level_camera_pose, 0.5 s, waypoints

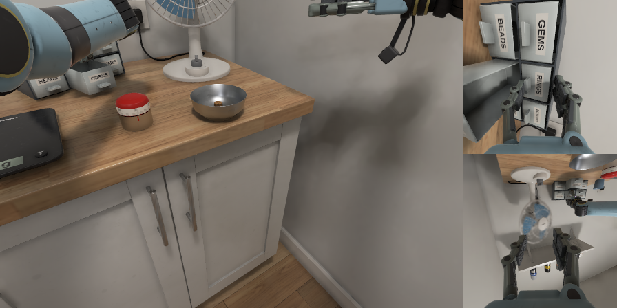R 167 44 547, -81 12 58, -58 0 -81, 50. L -399 147 667, -77 34 54, -27 -94 20, 53. Camera 1126, 0 59 81, 100 0 0
R542511387419512558442500419050 L400537417423534554473406520053

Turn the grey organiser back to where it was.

R542511387419512558441500419050 L400538417423536553470407521067
